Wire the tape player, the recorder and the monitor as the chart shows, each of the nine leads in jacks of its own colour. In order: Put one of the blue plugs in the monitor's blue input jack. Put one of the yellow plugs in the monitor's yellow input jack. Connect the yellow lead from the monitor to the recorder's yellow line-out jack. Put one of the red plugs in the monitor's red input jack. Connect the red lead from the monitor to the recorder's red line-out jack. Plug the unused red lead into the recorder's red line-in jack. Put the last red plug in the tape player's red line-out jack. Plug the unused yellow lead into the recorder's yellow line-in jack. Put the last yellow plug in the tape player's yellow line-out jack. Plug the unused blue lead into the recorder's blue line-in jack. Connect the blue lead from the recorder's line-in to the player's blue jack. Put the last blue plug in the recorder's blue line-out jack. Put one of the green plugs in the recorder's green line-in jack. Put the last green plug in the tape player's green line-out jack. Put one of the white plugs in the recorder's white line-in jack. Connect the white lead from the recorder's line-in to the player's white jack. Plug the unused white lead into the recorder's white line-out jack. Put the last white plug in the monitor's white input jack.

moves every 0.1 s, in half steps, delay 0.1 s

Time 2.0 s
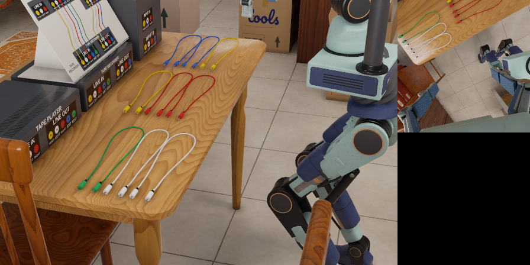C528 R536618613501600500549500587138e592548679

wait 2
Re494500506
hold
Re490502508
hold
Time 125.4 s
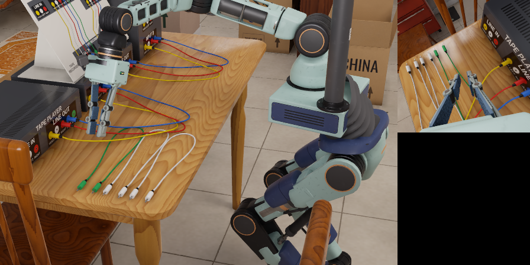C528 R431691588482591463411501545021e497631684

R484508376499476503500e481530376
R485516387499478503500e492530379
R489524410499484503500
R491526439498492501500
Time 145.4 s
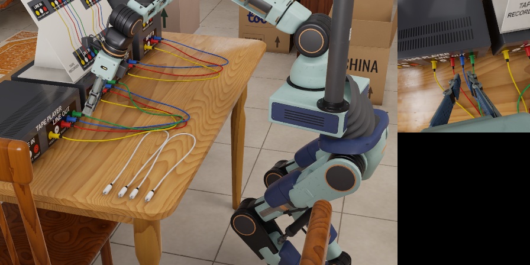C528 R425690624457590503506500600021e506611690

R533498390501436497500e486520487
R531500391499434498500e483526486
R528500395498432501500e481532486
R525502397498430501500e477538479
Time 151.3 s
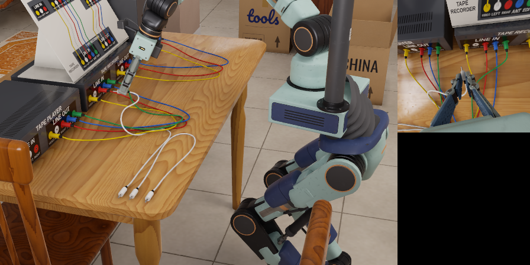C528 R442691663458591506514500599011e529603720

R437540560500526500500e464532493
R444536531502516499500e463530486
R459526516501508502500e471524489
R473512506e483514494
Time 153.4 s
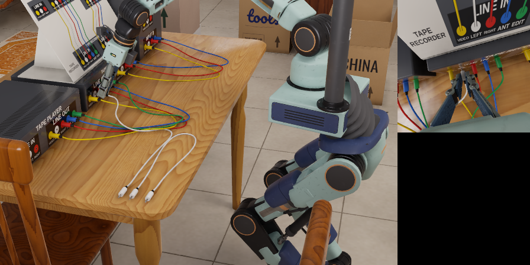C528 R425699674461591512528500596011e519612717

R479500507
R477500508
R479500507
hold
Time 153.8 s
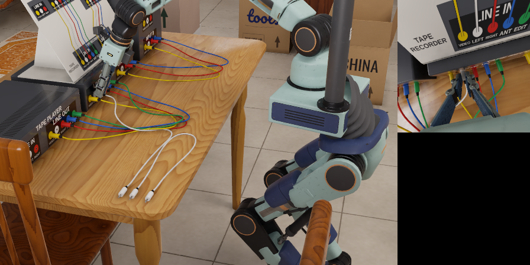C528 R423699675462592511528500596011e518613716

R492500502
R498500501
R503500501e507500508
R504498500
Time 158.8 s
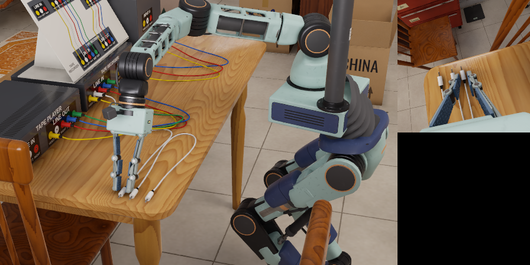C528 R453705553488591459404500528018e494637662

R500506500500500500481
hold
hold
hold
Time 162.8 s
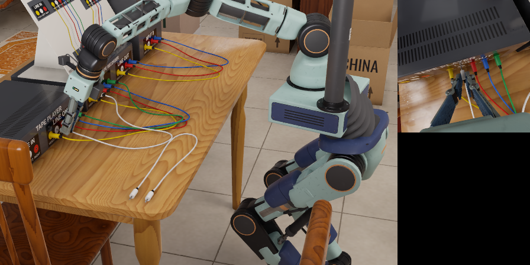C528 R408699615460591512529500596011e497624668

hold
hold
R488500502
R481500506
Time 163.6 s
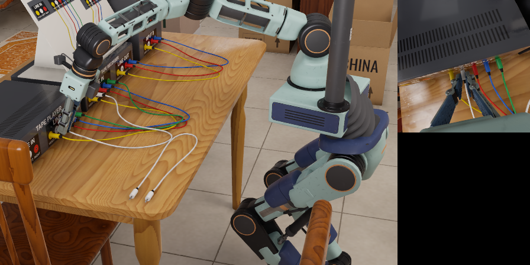C528 R405699616461591512529500596011e497626666

R493500504
R498500501
R503500501
R504498500
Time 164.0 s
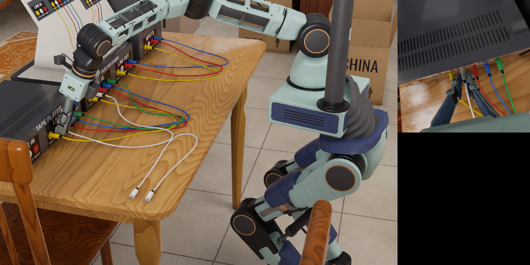C528 R406699616460591512529500596011e497625667

R504498500
hold
hold
R504498500501500497510
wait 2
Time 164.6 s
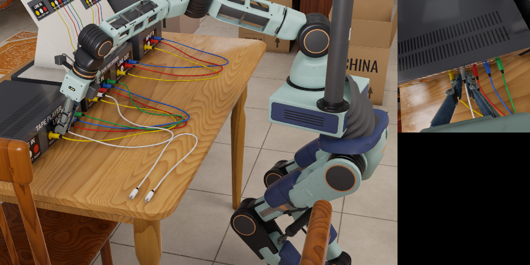C528 R406699616460591512529500596012e497625667

hold
R509492495
R527474487
R550460470501492502500e513464516
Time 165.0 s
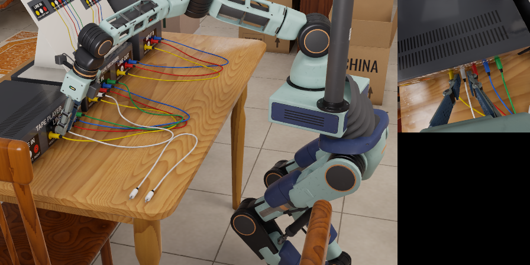C528 R407698615460591512529500596021e497624667

R569460448500476500500e517460523
R578472427500460500500e518464524
R581484416500446500500e513472520
R582496409499436498500e508484518
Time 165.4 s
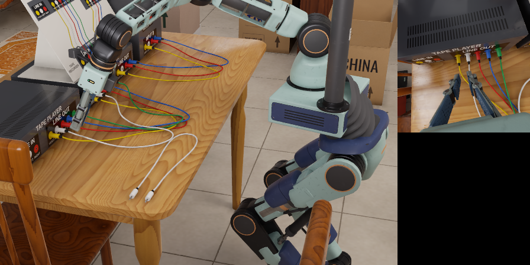C528 R423690603457590503507500600021e501615672

R576500414499434498500e503498517
R572502416499432498500e498508513
R567500419500432500500e493516508
R566500417500432500500e488522500
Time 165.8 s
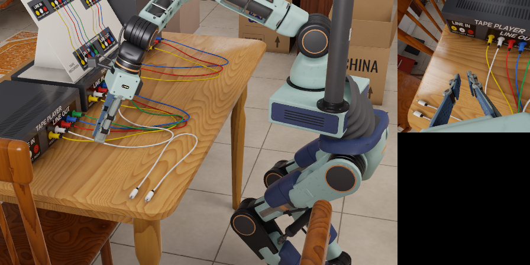C528 R439690584461591483459500591021e501615675

R568502416499430498500e484530493
R570504413501430497500e483536482
R571504410499432498500e482538469
R569508411500440500500e484540459
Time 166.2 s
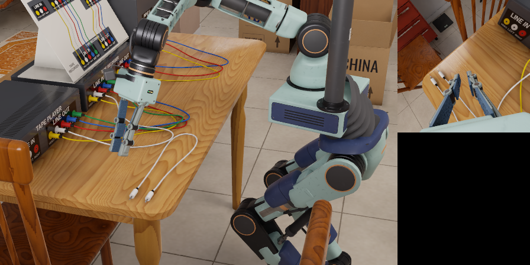C528 R454690566475591466419500559021e498622671

R564516418500450500500
R555524435499462498500
R539526455497478499500
R520522475498490501500
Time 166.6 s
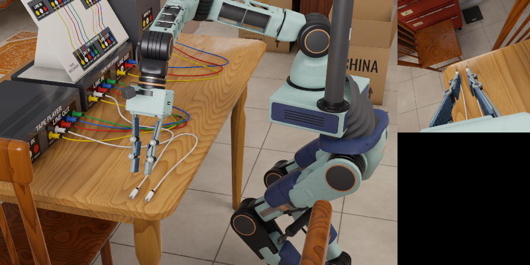C528 R467694550488591460404500529021e496628662

R509514488
R502508499
hold
hold
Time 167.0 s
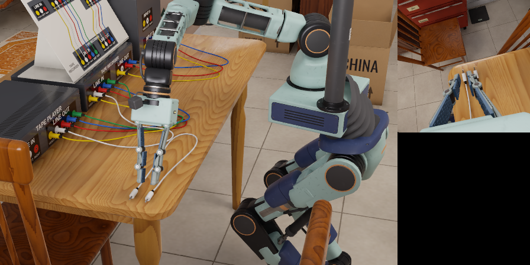C528 R469697547489591459403500526021e496629661

hold
R503518505502502499500
R507536508501504497500e495518507
R506540506
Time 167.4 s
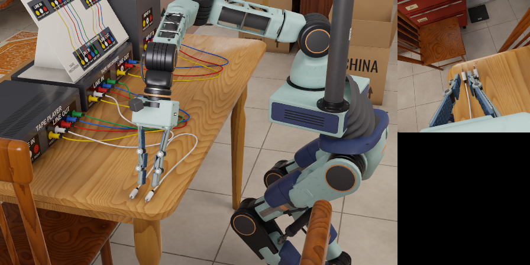C528 R470701548489591460404501528021e496630662

R502532503
R500522500
R500518500
hold
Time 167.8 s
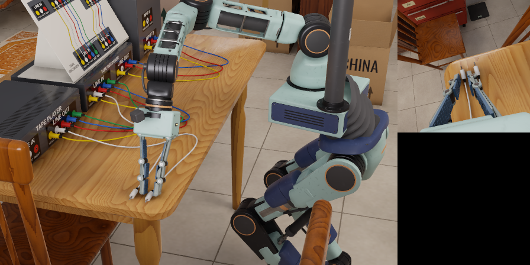C528 R470706549489591459404501528021e495633662

hold
hold
R500508500500500500479
hold
hold
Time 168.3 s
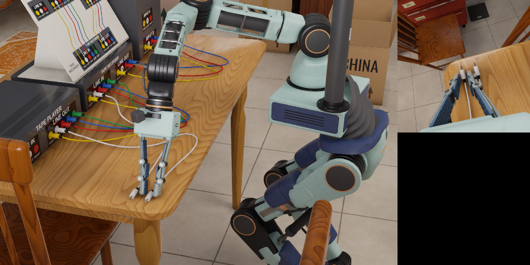C528 R470706549488590459404500528018e495633663

R503506498
hold
hold
hold
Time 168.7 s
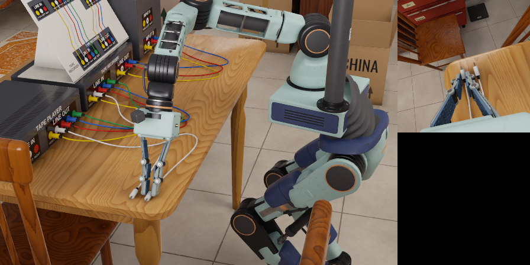C528 R470706549488590459404500528011e495633662

hold
R503478501
R503450505502502499500e506478506
R499420528500510500500e511458524
R496416555500518500500e516446549
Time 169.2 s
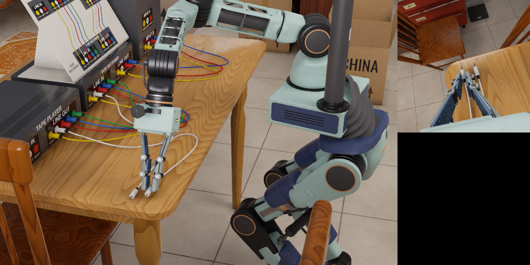C528 R470701549488591459404501529011e496630663

R497434589500522500500e520446578
R496468612501522497500e525456598
R494488625501526497500e530466607
R495498626502528499500e535472604
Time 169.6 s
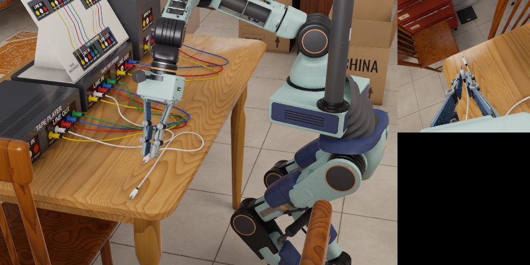C528 R469687570481590462411501545011e502617685

R495502626502530499500e542472600
R493502627502530499500e550474594
R493502627502532499500e557474590
R493502627502534499500e561476585
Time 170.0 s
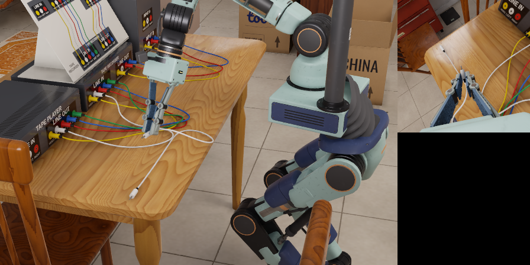C528 R468687597473590467423500564011e513612706

R495502626502534499500e564478579
R495502626502534499500e569482574
R495502626502534499500e572484568
R493502627501536497500e573486560
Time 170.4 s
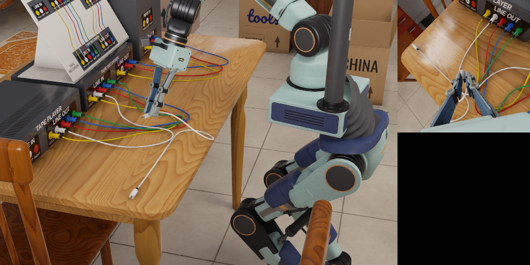C528 R467688624466590475442500581011e528608722

R492502626502536499500e571488554
R492502626502536499500e573490549
R494502625500536500500e572492542
R494502625500536500500e572494538
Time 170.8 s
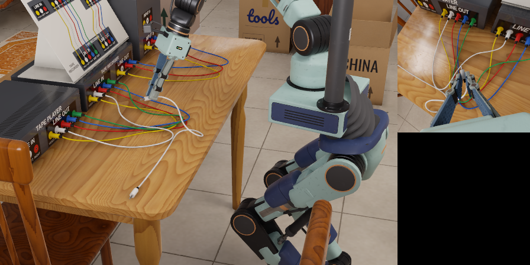C528 R466688651461591485465501594011e544606734

R494502625502534499500e566498532
R493502623502532499500e560500526
R492500626503532501500e558500522
R492502626503532501500e555502520
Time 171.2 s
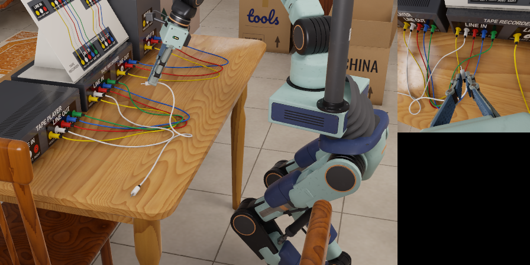C528 R464688678458591495489501599011e558606741

R493502623502530499500e548504517
R490502622500528500500e538508515
R479510622500528500500e521514513
R462522613502526499500e496518509
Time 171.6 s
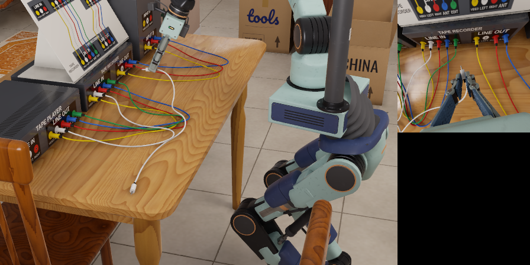C528 R462689705458591504511501599011e566609744

R444534588503522501500e466524505
R435540559503518501500e445528501
R441536533503512501500
R456526515503506501500
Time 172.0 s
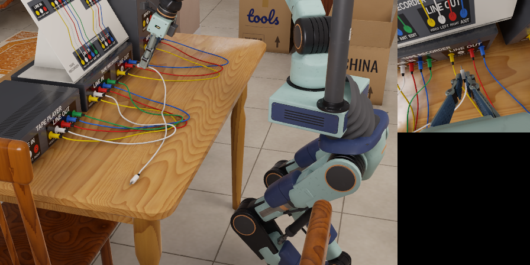C528 R450696722460591510526500596011e557615745

R473512506
R485502502
R493498499
hold
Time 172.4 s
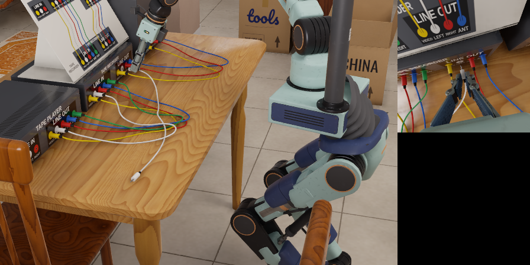C528 R445699724460591512528500596011e553616744

hold
hold
R494500501498502501500
R488502502
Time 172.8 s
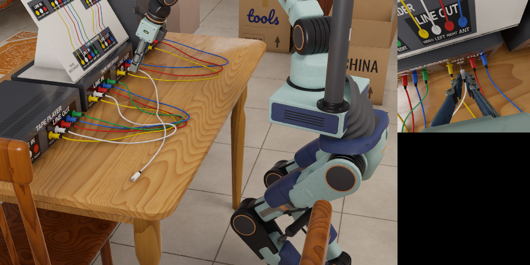C528 R445698724460591512529500596011e553616744

R486502503
R488500502
R490500503
R489500501
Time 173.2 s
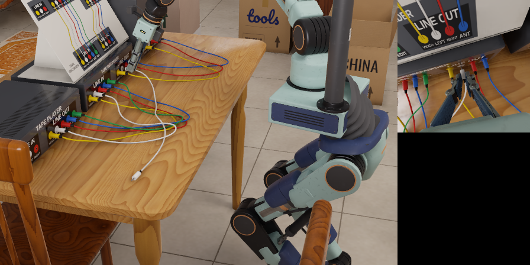C528 R442699724460591512529501596011e551617744

R492498502
hold
hold
R488500502
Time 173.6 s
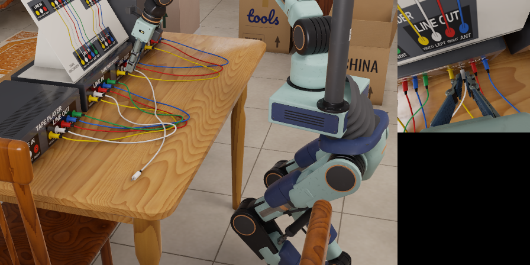C528 R442699725460591512529500596011e550617744

R481500506e489512501
R479500507
R477500508
R479500507
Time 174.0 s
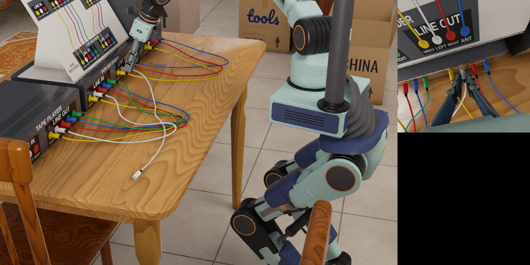C528 R439699725461591511529500596011e548619744

hold
R492498502
R498498501
R503498501
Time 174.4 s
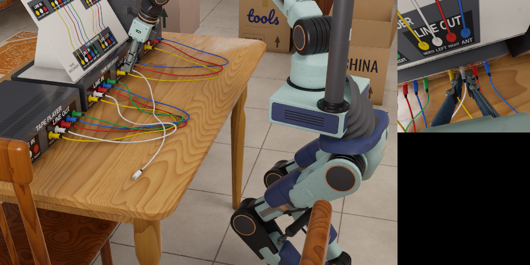C528 R439699725461591511529500596011e548618744

R504498500
hold
hold
R504498500500500500510
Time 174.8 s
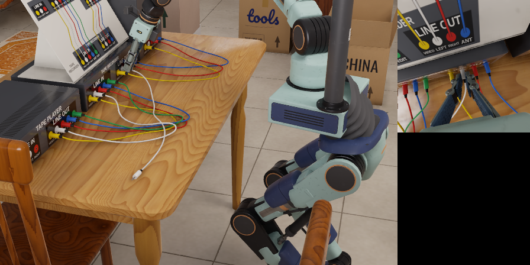C528 R439699725459591512529501596011e549618744

hold
hold
R499500498
R508490493
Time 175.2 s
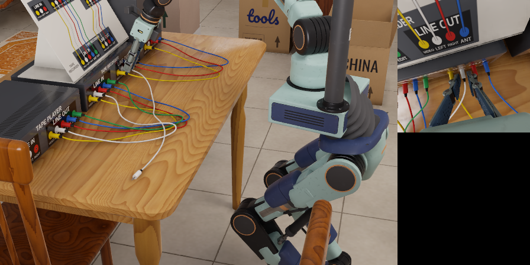C528 R440699725459591512529501596021e550618744

R525472484
R536460457500496500500e526472497
R537460422500488500500e519472494
R531474396499480498500e502476487
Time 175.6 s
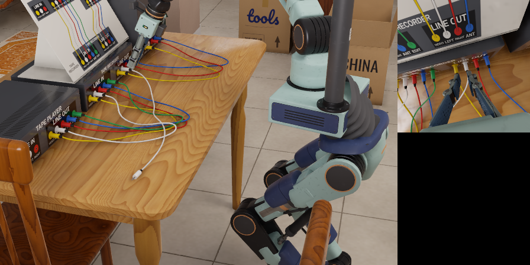C528 R446692716458590510525501597021e554612743

R522488380499472498500e487484484
R515498370500468500500e472492483
R511500372500466500500e463498484
R510500371499462498500e458502482
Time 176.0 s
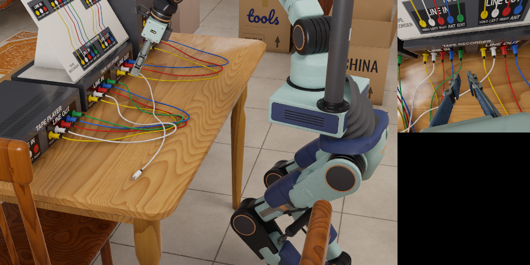C528 R450690689457590501503500600021e549610739

R510500371499460498500e454506480
R511500372499458498500e451510477
R511500372500458500500e447512475
R510500373498458501500e443516472
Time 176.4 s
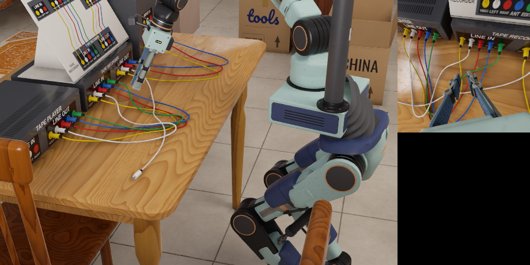C528 R453690662460591489472500596021e538611734

R510500373498456501500e440518467
R510500373497456499500e436520460
R509500372499456498500e433520453
R510500373500458500500e433522446
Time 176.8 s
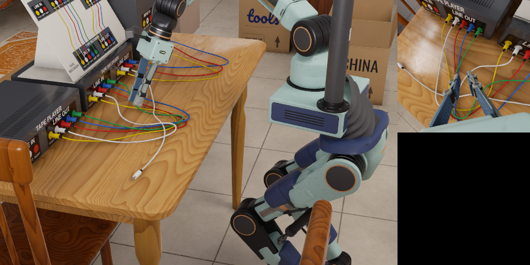C528 R455690638465591477446500584021e528614728

R511502375498460501500e435524440
R510500373498460501500e437524432
R508500374498462501500e439524424
R509502372498464501500e442526416
